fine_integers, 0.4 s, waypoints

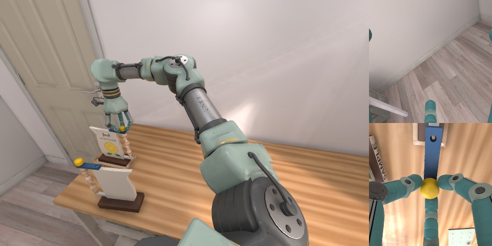R 588 -343 1015, 0 -1 -100, -9 -100 1, 22, tips 0 -20 147, 16 10 147, -16 11 147. L 379 488 1233, 97 4 -25, 6 -100 4, 142, tips 0 82 147, 71 -41 147, -71 -41 147. Base. Head -56 33. Camera 75 -73 1372, 47 -70 -54, -83 -56 0
58772,-34261,101471,31294,-1385,-22,2238,0,-2015,14670,1579,976,14743,-1563,1054,14740,37899,48814,123318,-24810,-1096,-19224,14210,0,8200,14657,7109,-4105,14652,-7110,-4103,14653,0,0,0,-9778,5747

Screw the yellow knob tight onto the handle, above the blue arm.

58681,-34362,101426,28565,12930,-77,2823,0,-2150,14624,1904,1163,14735,-1852,1218,14747,37899,48801,123317,-24797,-1083,-19225,14210,0,8201,14656,7110,-4105,14652,-7111,-4104,14652,0,-7,0,-9776,5747
